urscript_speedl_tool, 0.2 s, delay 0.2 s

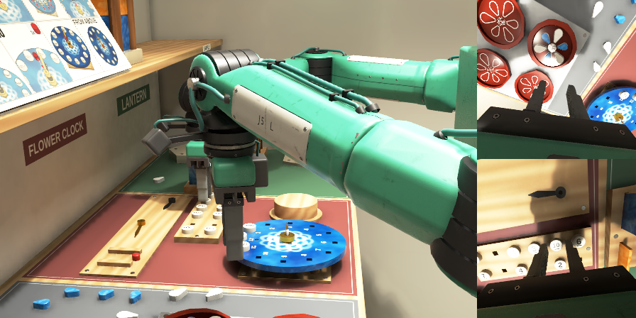R -83 398 1182, 0 100 0, 16 0 99, 30. L -15 298 681, 0 100 0, -11 0 99, 36. Base. Camera 435, -1 26 96, 100 3 0

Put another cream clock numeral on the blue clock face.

speedl(in_tool([-0.001, -0.001, 0.043, 0.00, 0.00, 0.00]), a=5) # right
rq_move(185) # right
speedl(in_tool([0.000, 0.000, 0.000, 0.00, 0.00, 0.00]), a=5) # left
rq_move(171) # left
set_base([0.000, 0.000, 0.00])
